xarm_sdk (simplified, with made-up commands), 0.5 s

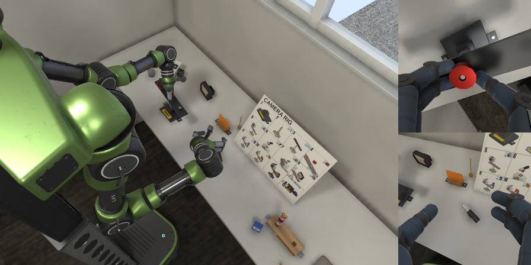R 474 -220 1088, 75 14 -64, 18 -98 0, 69, tips 0 -44 146, 12 42 147, -12 42 147. L 609 143 947, 5 5 -100, -72 -69 -7, 23, tips 0 20 144, 12 -21 146, -12 -19 145. Base. Camera -44 -564 2124, 41 33 -85, 62 -78 0
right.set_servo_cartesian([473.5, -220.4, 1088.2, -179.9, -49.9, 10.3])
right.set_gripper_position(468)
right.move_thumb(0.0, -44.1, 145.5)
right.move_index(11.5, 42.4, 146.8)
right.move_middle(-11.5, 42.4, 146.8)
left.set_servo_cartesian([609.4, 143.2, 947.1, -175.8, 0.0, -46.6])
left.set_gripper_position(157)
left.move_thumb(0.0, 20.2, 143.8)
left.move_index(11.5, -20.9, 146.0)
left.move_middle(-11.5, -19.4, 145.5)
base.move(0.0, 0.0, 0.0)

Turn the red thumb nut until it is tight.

right.set_servo_cartesian([473.4, -220.4, 1088.4, -179.9, -49.9, 10.3])
right.set_gripper_position(469)
right.move_thumb(0.0, -44.2, 144.9)
right.move_index(11.5, 42.7, 146.9)
right.move_middle(-11.5, 42.7, 146.9)
left.set_servo_cartesian([609.0, 144.5, 948.0, -176.0, -0.2, -114.5])
left.set_gripper_position(56)
left.move_thumb(0.0, 2.4, 137.0)
left.move_index(11.5, -4.3, 140.1)
left.move_middle(-11.5, -5.1, 140.6)
base.move(0.1, 0.0, 0.0)
